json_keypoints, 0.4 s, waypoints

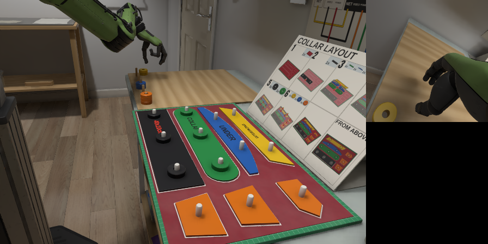R 460 -583 86, 0 0 -100, -36 -93 0, 49, tips 16 15 125, 24 79 126, 7 79 126, -10 40 66. Base. Camera -713 -283 397, 83 -32 -45, -34 -94 3
{"arm": {"points": [459.8, -583.4, 206.5, 472.3, -550.8, 86.6, 447.6, -615.0, 86.3], "thumb": [15.5, 14.9, 124.8], "index": [23.9, 78.7, 125.6], "middle": [6.5, 78.6, 125.7], "ring": [-9.8, 40.4, 65.9]}, "base": [0.0, 0.0, 0.000]}

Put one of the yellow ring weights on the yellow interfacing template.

{"arm": {"points": [458.8, -583.6, 207.0, 471.8, -550.9, 87.2, 447.1, -615.3, 86.8], "thumb": [15.6, 14.7, 124.8], "index": [23.9, 78.8, 125.6], "middle": [6.5, 78.7, 125.6], "ring": [-9.8, 40.4, 66.0]}, "base": [9.0, 0.4, 0.091]}
